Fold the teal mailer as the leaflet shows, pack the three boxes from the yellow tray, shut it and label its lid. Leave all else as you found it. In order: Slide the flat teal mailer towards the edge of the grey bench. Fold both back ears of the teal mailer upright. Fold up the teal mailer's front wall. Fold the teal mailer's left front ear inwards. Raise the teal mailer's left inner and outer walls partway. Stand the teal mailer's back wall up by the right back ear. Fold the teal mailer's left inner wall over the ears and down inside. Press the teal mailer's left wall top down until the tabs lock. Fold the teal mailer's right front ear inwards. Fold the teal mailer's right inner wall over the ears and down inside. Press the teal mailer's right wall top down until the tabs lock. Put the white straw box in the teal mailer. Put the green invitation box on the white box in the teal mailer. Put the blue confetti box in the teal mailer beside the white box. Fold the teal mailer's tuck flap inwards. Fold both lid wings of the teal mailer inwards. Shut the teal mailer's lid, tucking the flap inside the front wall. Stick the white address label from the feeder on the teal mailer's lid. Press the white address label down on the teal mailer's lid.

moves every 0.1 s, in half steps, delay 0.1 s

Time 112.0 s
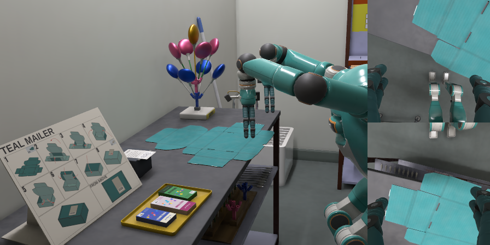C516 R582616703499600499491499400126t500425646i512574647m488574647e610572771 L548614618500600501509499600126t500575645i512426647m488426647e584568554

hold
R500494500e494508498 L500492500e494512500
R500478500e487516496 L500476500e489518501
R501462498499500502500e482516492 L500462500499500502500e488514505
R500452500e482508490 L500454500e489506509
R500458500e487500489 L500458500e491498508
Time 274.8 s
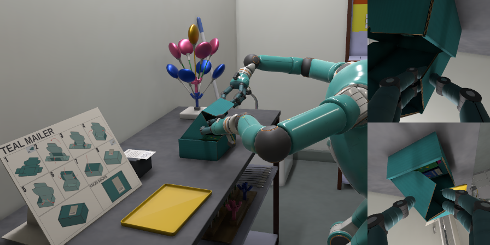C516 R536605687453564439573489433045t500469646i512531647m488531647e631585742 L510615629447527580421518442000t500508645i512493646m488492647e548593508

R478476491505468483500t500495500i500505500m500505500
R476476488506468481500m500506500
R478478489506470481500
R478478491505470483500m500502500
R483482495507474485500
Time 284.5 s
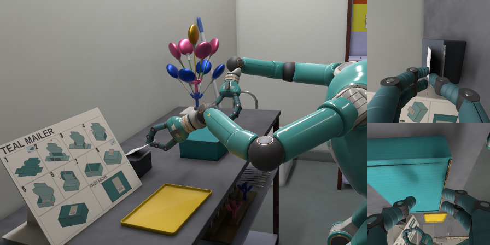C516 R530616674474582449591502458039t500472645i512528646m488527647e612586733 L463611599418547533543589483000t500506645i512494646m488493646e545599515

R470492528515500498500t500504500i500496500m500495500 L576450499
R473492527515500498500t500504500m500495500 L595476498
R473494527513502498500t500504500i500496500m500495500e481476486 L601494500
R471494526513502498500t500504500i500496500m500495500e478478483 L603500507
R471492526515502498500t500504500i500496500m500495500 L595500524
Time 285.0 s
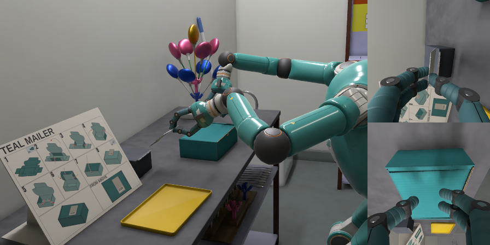C516 R523614682476589461590506457029t500477645i512523646m488521647e605580728 L488604599418546532543589483000t500506645i512494646m488493646e548594508

R470494528515502500500t500504500i500496500m500495500 L577502556501502498500
R470494528513502500500t500504500i500496500m500495500 L560504582e455530582
R470494528513502498500t500504500i500496500m500496500 L552504594500504500500
R476494522513500498500t500504500i500496500 L550502595
R488496511t500504500i500496500 L548504595500504500500
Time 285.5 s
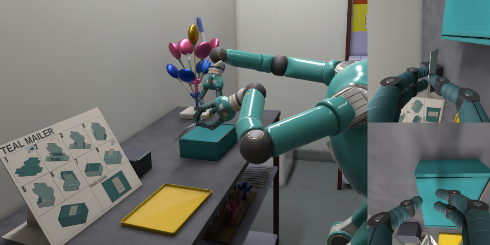C516 R515612689477593473590510457017t500483645i512518646m488515647e599576722 L506605620419547534543588482000t500506645i512494646m488493646e538602531

Rt500501500i500499500m500498499 L548502595e477514612
Rt500504498i500497499m500495498 L548502595500502500500e485506613
Rt500500501i500501500m500499500 L548502595500504500500e494504611
Rt500504499i500497499m500498499 L548504595e502504608
Rt500506498i500495499m500496499 L545502590500504500500e509500599
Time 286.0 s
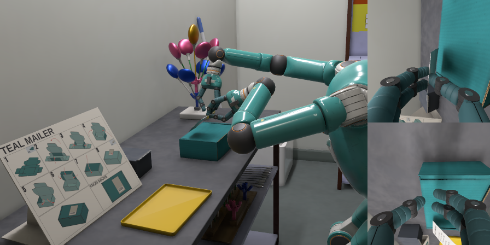C516 R515612690477594473590510458011t500486645i512515646m488512646e599576722 L519606646420547537542588480000t500506645i512494646m488493646e535604562

Rt500499501i500499501m500502501 L539500577e512498583
Rt500497501 L529502555e511498558
L514502528t500493497i500510496
R498500499
hold
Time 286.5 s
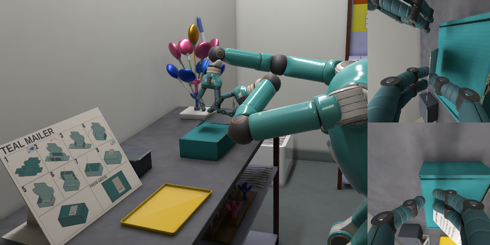C516 R514612690476593473590510458012t500485645i512514647m488514647e599576722 L525606659420547537542588480000t500507645i512494646m488493646e537603576

hold
hold
L503518499
R497500495 L504536499
R485508468 L507542498
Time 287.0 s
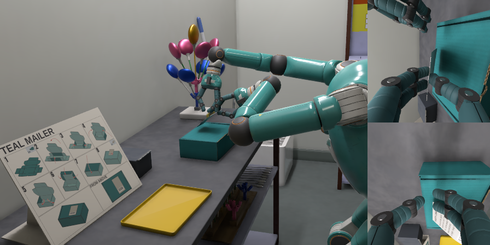C516 R514612689476593473590510458012t500485645i512514647m488514647e598576721 L526610659420547538542588480000t500507645i512495646m488493646e538606575

R471516438 L507540498
R465522420 L505540497
R461526417502502501500 L505538497
R468536429 L506534500e502514492
R478544451 L504526499t500494497i500507496m500505498
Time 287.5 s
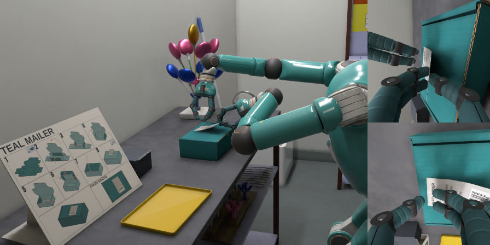C516 R505619670477594474590511457012t500485645i512514647m488514647e588579709 L528621658420547538542589480000t500507645i512495646m488493646e539612573

R488542477e492514487 Lt500498499i500502499m500502499
R496530492 L500502500t500501500i500499500m500499500
R498524499 Lt500502500i500498500m500497500
L499498502t500503500i500497500m500496500
Ri500505504 L504498499t500504500i500496500m500495500
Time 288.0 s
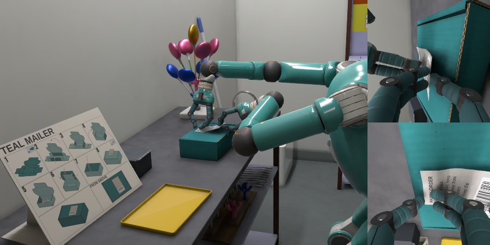C516 R504623666476594474590511457010t500485645i512511644m488514647e587580707 L528622658420546538542589480001t500510645i512492646m488491646e539612573

L509498497t500506500i500493500m500495501
Ri500506505 L514500494t500505499
Ri500506505 L517500493501502498500t500503499
R497522503i500506505 L526498489
Ri500506505 L536498486t500501498m500499500
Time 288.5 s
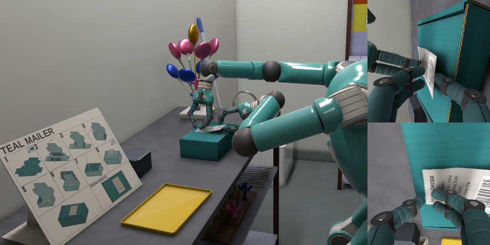C516 R504623666476594474590510457012t500485645i512514645m488514647e587580707 L530622657420546538542589480014t500517646i512486646m488487647e540613572

L538498485
Ri500503504 L535498488t500499498
Ri500500504 L526498491t500498498
Lt500498500
hold
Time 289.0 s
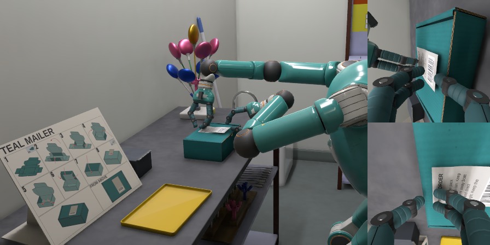C516 R504622666476593473590510457012t500485645i512515647m488514647e587580706 L537621654420547538542588480014t500517645i512486647m488486647e541615573

Ri500502503 Lt500499501
hold
Ri500501502
L495502503
L492504504
hold
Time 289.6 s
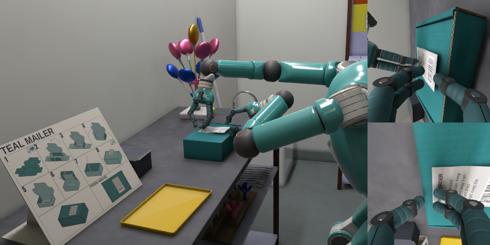C516 R504622666477594473590510457012t500485645i512515647m488514647e587580706 L536621654420547538542588480013t500516645i512486647m488486647e541615574

Ri500500502
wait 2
R495510509 L478492476t500502500i500498500m500498500e488488471
R498494508i500500501 L459482449t500504500i500496500m500496500e480480437
R511490497 L448476433t500504500i500496500m500496500e481478414
R530488484499498502500i500499499 L448476427t500504500i500496500m500496500e486478405
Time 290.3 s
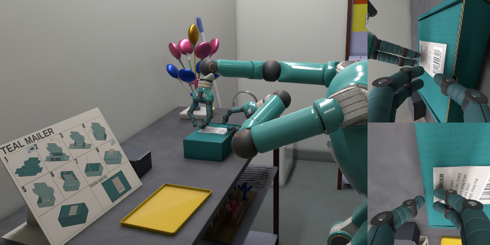C516 R504621666477594474590510457013t500485645i512515649m488514647e587579707 L530619647420547538542588480017t500518646i512483647m488484647e537611562

R540494481i500499499 L449478427t500504500i500496500m500496500e493478403
R540500481i500499499 L450482432t500504500i500496500m500496500e500480408
R537506482 L450486438t500504500i500496500m500495500e505478411
R532514485i500500499 L452490439t500503500i500496500e511478413
R519518491 L448488433t500504500i500495500m500495500e517470405
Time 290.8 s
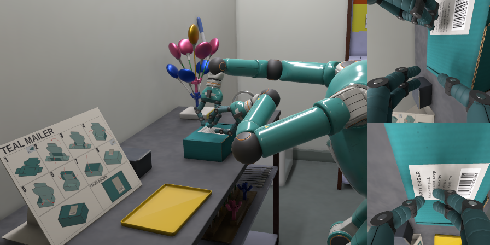C516 R514621661476593474590511457012t500485645i512514647m488514647e592580714 L516614628420547538542588480029t500524646i512478647m488478647e537605536

R508518496 L444488430t500504500
R505498497 L441488427t500505500i500495500m500495500
R509484497 L441490427
R522482490 L449488436t500504500i500496500m500496500
R532494485 L460490448e531460443
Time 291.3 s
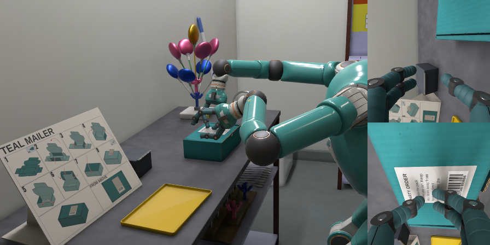C516 R517621660476594474590511457012t500485645i512514646m488514647e593580716 L501610609420547538543588480041t500530646i512472647m488472647e546595511

R534508486 L478494470
R529514488 L493498489
R515518492
R506514495
R503482505
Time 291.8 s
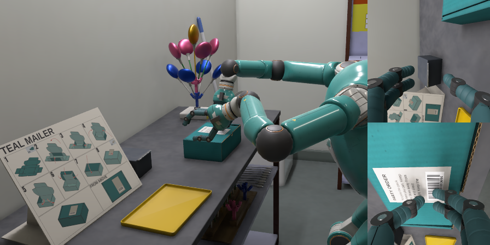C516 R524623656476594474590511457011t500485645i512513646m488514647e595582718 L497609603420547538542588480045t500532646i512470647m488470647e548592507

R506454514t500498500i500504501m500502500
R509452519
R511472524t500496500i500505500m500504500e516480516
R515480532i500503500
R519478540t500496500i500504500m500504500
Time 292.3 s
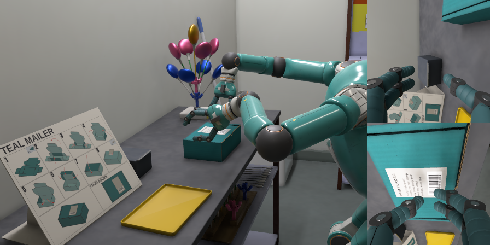C516 R527614661476593474590511457018t500482645i512517647m488516647e599576722 L497609603420547538542588480045t500532646i512470647m488470647e548592507

R520478544t500496500i500503500m500504500
R520478544t500496500i500504500m500504500
R520478544t500496500i500504500m500504500
R520476544t500496500i500504500m500504500
R520478544t500496500i500504500m500504500
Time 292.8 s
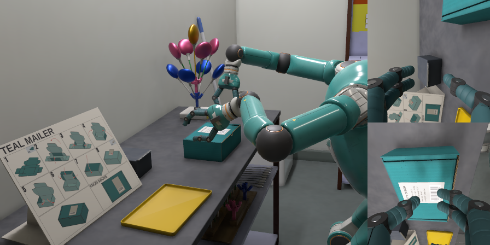C516 R532608673476593474590511458029t500476645i512522647m488522647e607574729 L497609603420547538542588480045t500532646i512470647m488470647e548592507

R520478542t500496500i500504500m500504500
R520478542t500496500i500504500m500504500
R519480540e530488518
R511488524e518488510
hold
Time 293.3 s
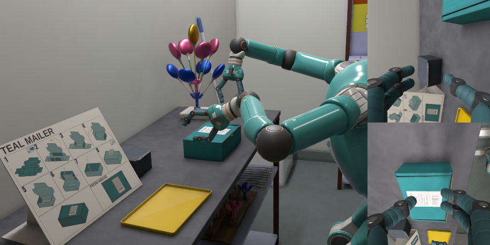C516 R538602684476593474590511457039t500471645i512527647m488527647e614571733 L497609603420547538542588480045t500532646i512470647m488470647e548592507

hold
hold
hold
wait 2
L503498499
hold
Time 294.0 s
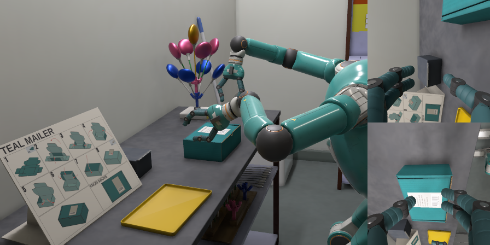C516 R538602685476594474590511458040t500471645i512528647m488527647e614571733 L497609603420547538542588480045t500532646i512470647m488470647e548591507

hold
hold
hold
hold
hold
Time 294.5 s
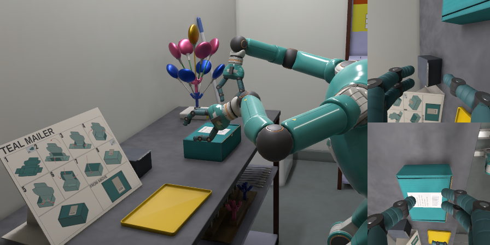C516 R538602685476594474590511458040t500471645i512528647m488527647e614571733 L497609603420547538542588480045t500532646i512470647m488470647e549591507

hold
hold
hold
hold
hold
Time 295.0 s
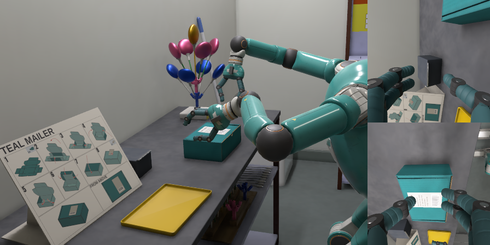C516 R538602685476594474590511458040t500471645i512528647m488527647e614571733 L497609603420547538542588480045t500532646i512470647m488470647e549591507

done
